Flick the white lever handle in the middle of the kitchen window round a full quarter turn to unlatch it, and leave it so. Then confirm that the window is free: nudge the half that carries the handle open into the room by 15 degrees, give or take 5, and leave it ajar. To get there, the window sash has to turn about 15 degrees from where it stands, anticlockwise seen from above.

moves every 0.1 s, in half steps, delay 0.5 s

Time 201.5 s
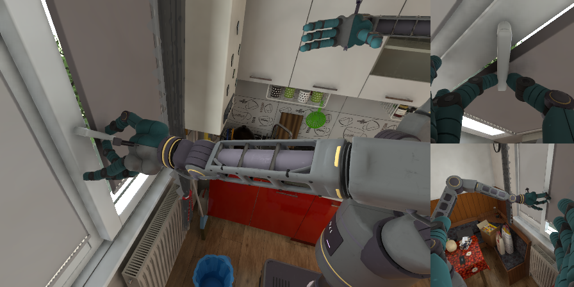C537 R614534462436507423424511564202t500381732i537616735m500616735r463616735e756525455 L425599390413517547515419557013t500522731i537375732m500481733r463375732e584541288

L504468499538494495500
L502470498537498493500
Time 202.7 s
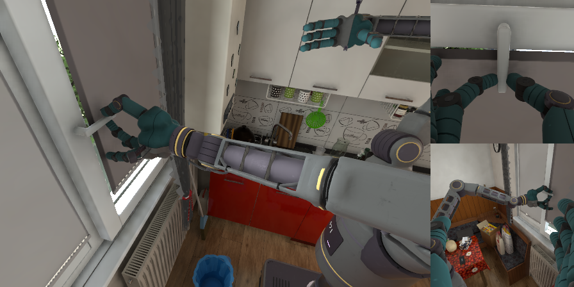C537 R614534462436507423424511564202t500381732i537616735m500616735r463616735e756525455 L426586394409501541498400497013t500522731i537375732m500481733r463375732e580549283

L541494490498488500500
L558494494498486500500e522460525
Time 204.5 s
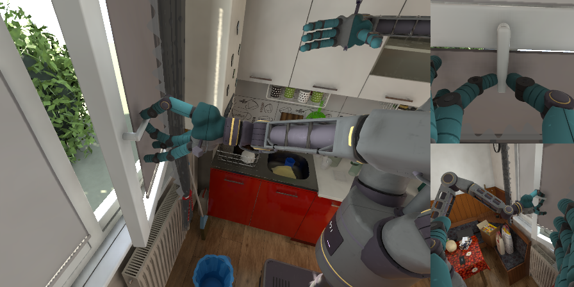C537 R614534462436507423424511564202t500381732i537616735m500616735r463616735e756525455 L455586393401501515499400497013t500522731i537375732m500480733r463375732e590533294

L508496497t500502500m500499500
L516498496m500500499
L530498496t500503500m500500499
L554498496t500509500i500484492m500492499r500484492
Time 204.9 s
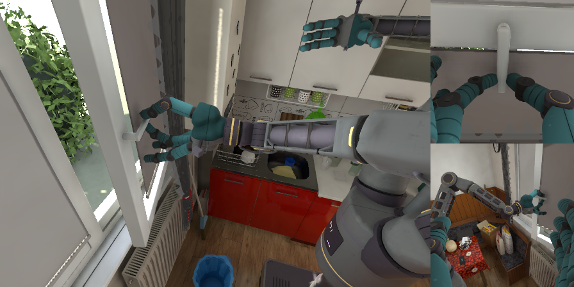C537 R614534462436507423424511564202t500381732i537616735m500616735r463616735e756525455 L456586393401500516499400497015t500522731i537375732m500479734r463375732e590533294

L577498499t500515500i500475486m500485500r500475486
L591496497t500519501i500471482m500482501r500471482
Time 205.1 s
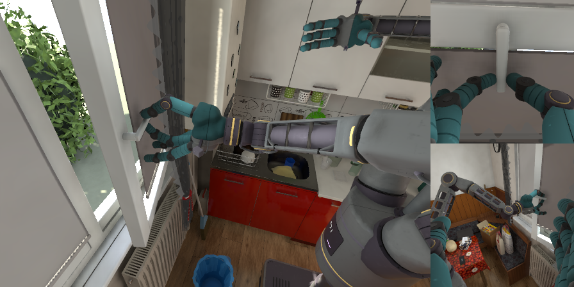C537 R614534462436507423424511564202t500381732i537616735m500616735r463616735e756525455 L456586393401500515499400497019t500523731i537375732m500476734r463375732e590533294

L593496499t500520501i500479485m500482501r500479485
L583496498t500519500i500487489m500483500r500487489
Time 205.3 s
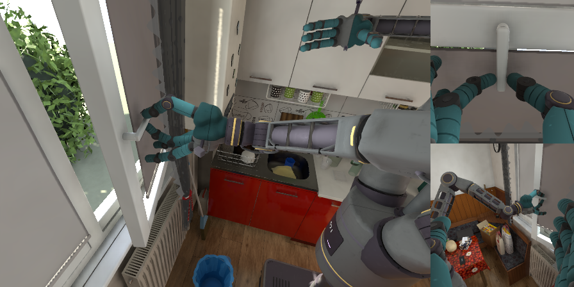C537 R613534462436507423424511564202t500381732i537616735m500616735r463616735e755525455 L458586393401500515500400497020t500524731i537375732m500476734r463375732e591532293

L568498498i500492494m500488500r500492494
L548498497t500508500i500495496r500495496
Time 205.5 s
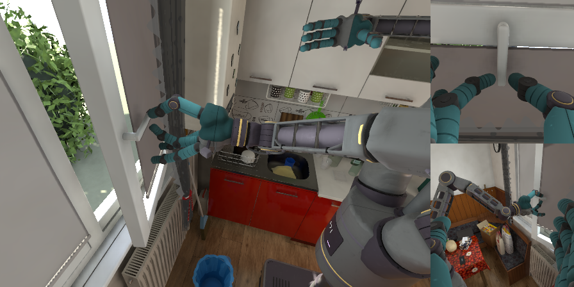C537 R613534462436507423424511564202t500381732i537616735m500616735r463616735e755525455 L465586393401500516500400497034t500532731i537361725m500469733r463361725e595529293

L532498496
L516498498
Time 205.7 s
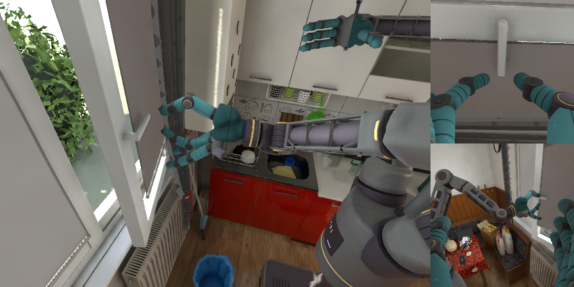C537 R614534462436507423424511564202t500381732i537616735m500616735r463616735e755525455 L475586393401500516499400497058t500543732i537344714m500458734r463344714e599526293

hold
hold
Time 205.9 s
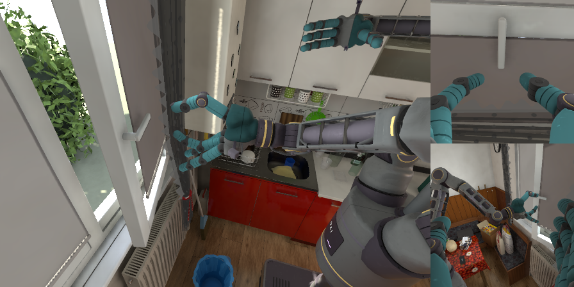C537 R614534462436507423424511564202t500381732i537616735m500616735r463616735e755524456 L482586393401500516500400497078t500554732i537339709m500448734r463339709e603524293

hold
hold
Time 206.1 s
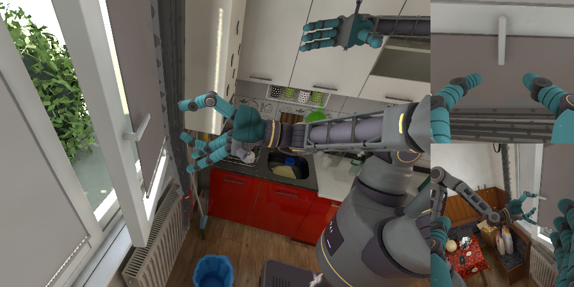C537 R614534462436507423424511564202t500381732i537616735m500616735r463616735e755524456 L485586393401500516499400497082t500556732i537336706m500446734r463336706e604522293

hold
hold
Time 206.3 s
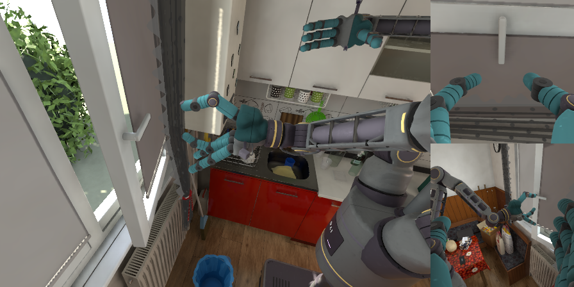C537 R614534462436507423424511564202t500381732i537616735m500616735r463616735e755524456 L486586393401500515499400497082t500557732i537336707m500446734r463336707e604522293

hold
hold
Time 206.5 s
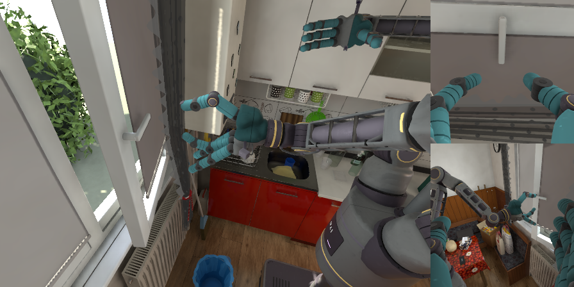C537 R614534462436507423424511564202t500381732i537616735m500616735r463616735e755525455 L486586393401500515499400497082t500557732i537336707m500446734r463336707e604522293

hold
hold
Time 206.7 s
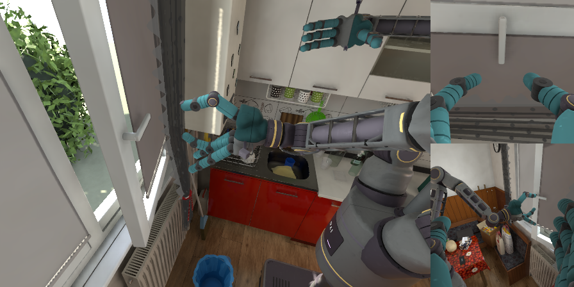C537 R614534462436507423424511564202t500381732i537616735m500616735r463616735e755525455 L486586393401500515499400497082t500557732i537336707m500446734r463336707e604522293

hold
hold
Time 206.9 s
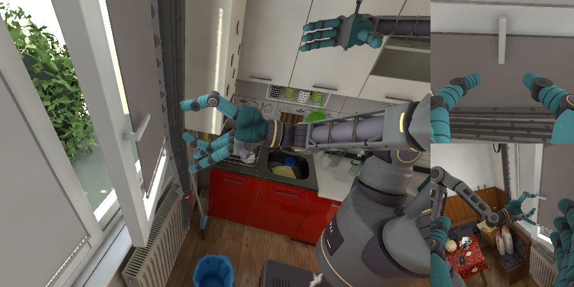C537 R614534462436507423424511564202t500381732i537616735m500616735r463616735e755525455 L486586393401500515499400497082t500557732i537336707m500446734r463336707e604522293

hold
hold
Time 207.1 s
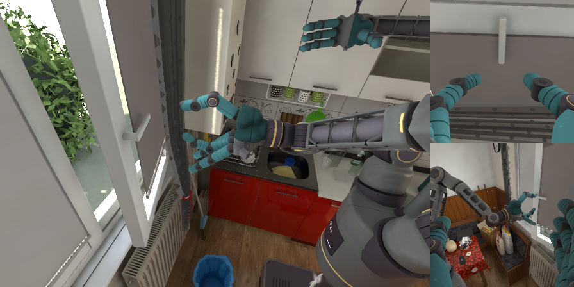C537 R614534462436507423424511564202t500381732i537616735m500616735r463616735e755525455 L486586393401500515499400497082t500557732i537336707m500446734r463336707e604522293

done
